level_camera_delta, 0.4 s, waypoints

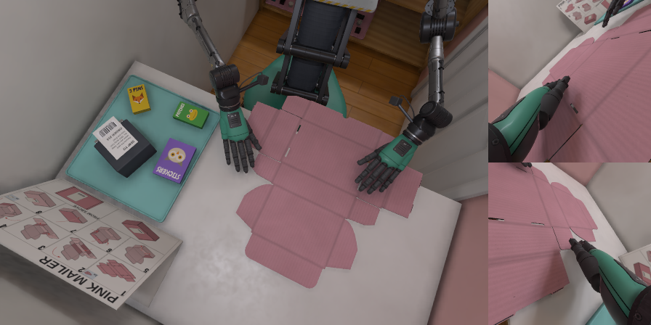R -20 891 340, -3 100 -1, 27 0 -96, 29, tips 56 104 74, 26 143 97, 4 153 102, -18 145 98, -39 121 88. L 389 911 256, -18 97 -18, 67 26 70, 28, tips 55 -104 74, 27 -142 99, 4 -152 103, -18 -145 97, -39 -121 88. Base. Camera 1696, -1 96 29, 100 1 0

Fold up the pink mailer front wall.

R435483445514455503501t500501500i500500500m500500500r500500500l499502498 L465510549490544510501t500500500i500497496m500499499l499498497 B500500500
